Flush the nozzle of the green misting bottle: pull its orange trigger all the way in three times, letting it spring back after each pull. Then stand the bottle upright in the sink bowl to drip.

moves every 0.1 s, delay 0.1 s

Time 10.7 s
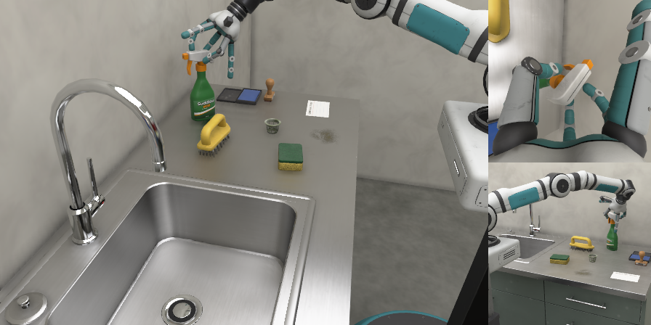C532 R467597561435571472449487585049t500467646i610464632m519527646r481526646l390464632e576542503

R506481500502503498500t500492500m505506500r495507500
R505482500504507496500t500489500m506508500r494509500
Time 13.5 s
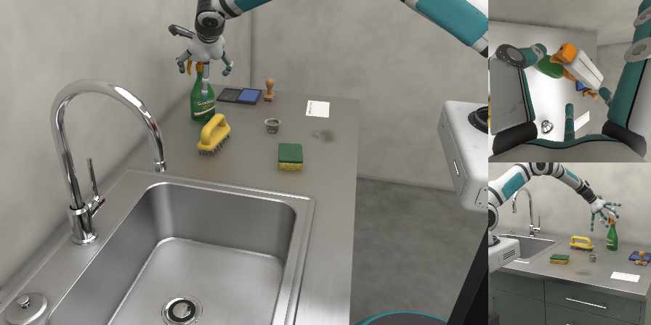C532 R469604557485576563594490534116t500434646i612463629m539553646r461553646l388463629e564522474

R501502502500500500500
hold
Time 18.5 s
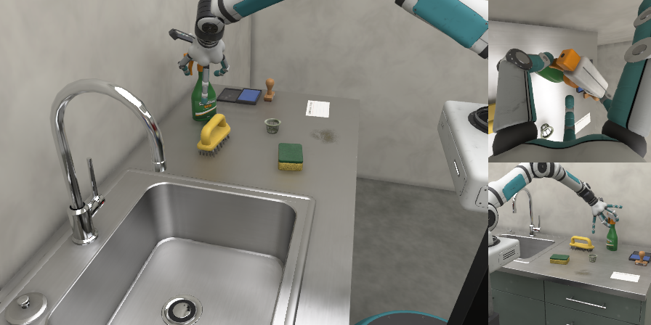C532 R469606558485576563594490534080t500449647i612464630m531543647r477532646l388464629e564523474

Rt500525492i494502505m485476494r509488495l506502505
R501498499i494502505m483473492r506492497l506502505
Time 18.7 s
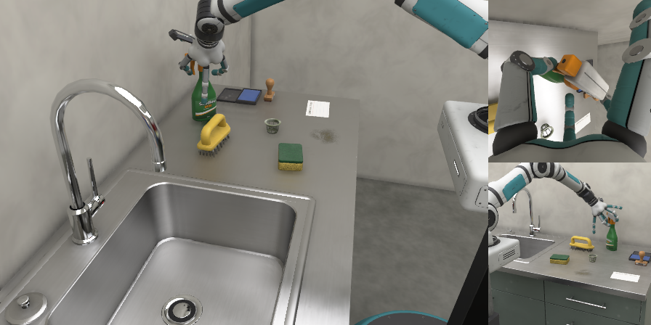C532 R469606558486576563593489534064t500460645i608465633m530544646r485521641l392465633e564523474

Rt500518494i494502505m483472492r504495499l506502505
Rt500518493i494502504m483472491r503496499l506502504
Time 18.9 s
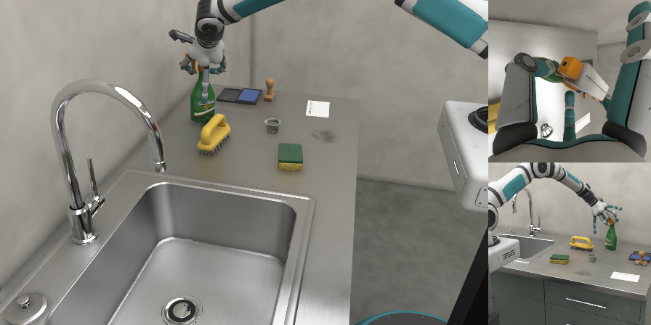C532 R469606558486576564593489534057t500462644i604466636m528543646r488517639l396466636e564523474

Rt500514496m488478495r501498500
Rt500505498i501500499m497493499r499501500l499500499
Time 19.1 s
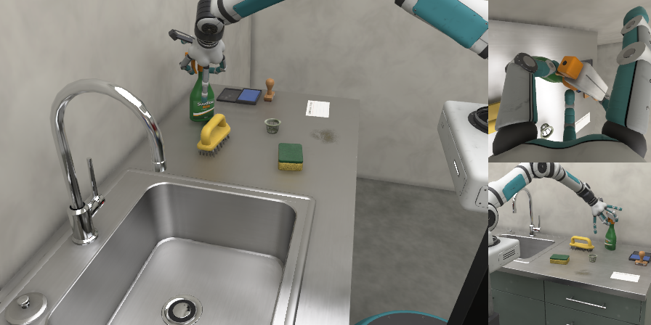C532 R469606558486576564593489534055t500462645i601467639m527543646r489515639l399467639e564523474

Rt500500499i504499497m501500500r498503500l496499497
Rt500500499m502501500
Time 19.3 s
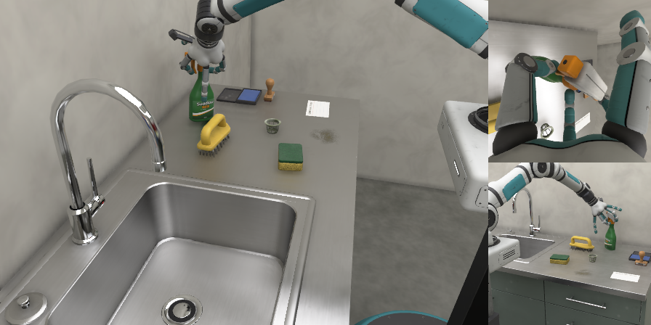C532 R469606558485576563593489534056t500461645i600468639m527543646r490514639l400468639e564523474

Ri503499498l497499498
Rt500504499m499495500r499502501
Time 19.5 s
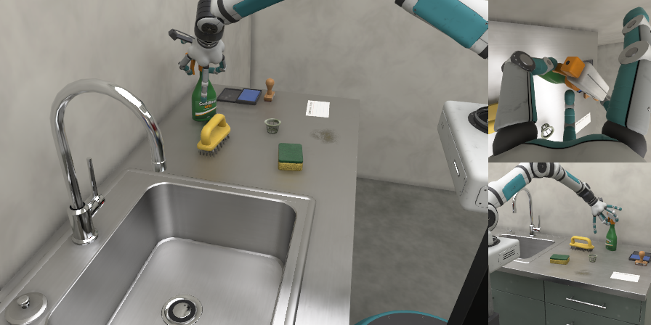C532 R469606558485576563594490534067t500455646i603467637m531550647r488517639l397467637e564523474

Rt500503499m499496500r498503501
Rt500498500i503499498m502498500r492511504l497499498
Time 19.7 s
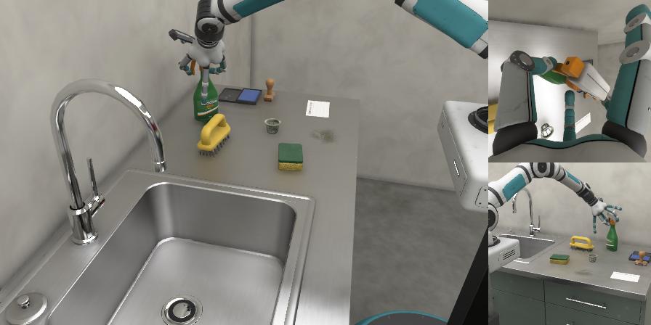C532 R469606558485576563594490534068t500455646i605466636m531550647r487518639l395466636e564523474

Rt500492501i505498496m505500500r486519506l495498496
Rt500490501i506498495m506500500r484521506l494498495
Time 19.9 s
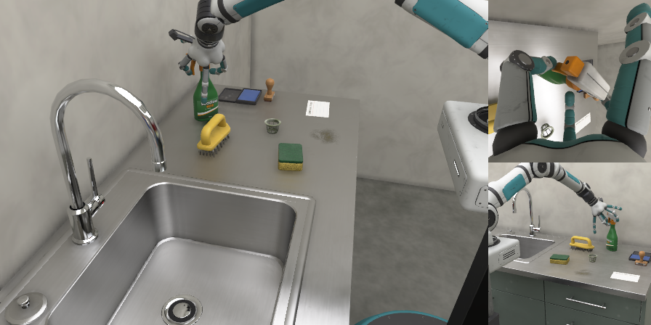C532 R469606558485576563594490534077t500452646i607466634m533549647r482526643l393466634e564523474

Rt500491501i505498495r488517504l495498496
Rt500497500i504499497m501500500r493510502l496499497
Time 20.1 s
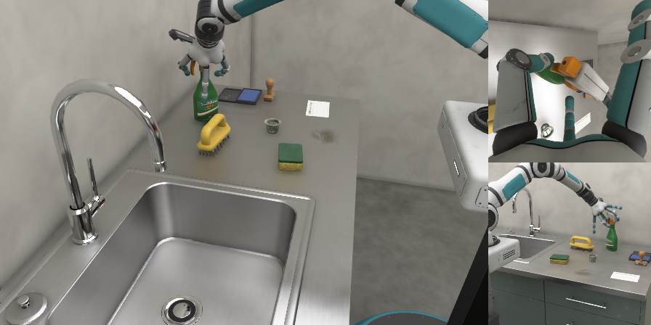C532 R469606558485576563594490534093t500446647i610464631m537549647r472538646l390464631e564523474

Rr496505501l498499498
R503499499i501499499m498499500
